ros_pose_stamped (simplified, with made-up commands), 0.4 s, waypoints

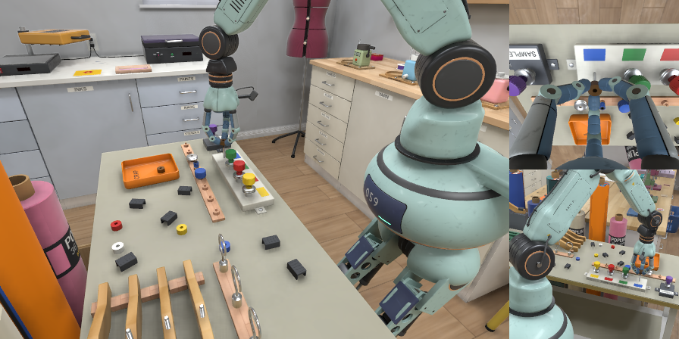R 390 -273 77, 1 -1 -100, 41 91 0, 14, tips 0 -14 146, 14 8 146, -14 8 146. Base. Camera 507 478 412, -23 -84 -50, -96 26 1
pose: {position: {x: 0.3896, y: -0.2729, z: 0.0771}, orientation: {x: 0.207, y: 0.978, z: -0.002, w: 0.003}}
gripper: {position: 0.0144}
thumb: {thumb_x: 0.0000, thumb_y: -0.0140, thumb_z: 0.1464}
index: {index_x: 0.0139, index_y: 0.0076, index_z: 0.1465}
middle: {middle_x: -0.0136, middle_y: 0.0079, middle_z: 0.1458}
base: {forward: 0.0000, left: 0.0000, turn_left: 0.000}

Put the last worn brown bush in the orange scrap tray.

pose: {position: {x: 0.4436, y: -0.2692, z: 0.0911}, orientation: {x: 0.208, y: 0.978, z: -0.001, w: 0.002}}
gripper: {position: 0.0000}
thumb: {thumb_x: 0.0000, thumb_y: -0.0038, thumb_z: 0.1414}
index: {index_x: 0.0001, index_y: 0.0000, index_z: 0.1394}
middle: {middle_x: -0.0017, middle_y: 0.0014, middle_z: 0.1393}
base: {forward: -0.0001, left: 0.0000, turn_left: 0.000}
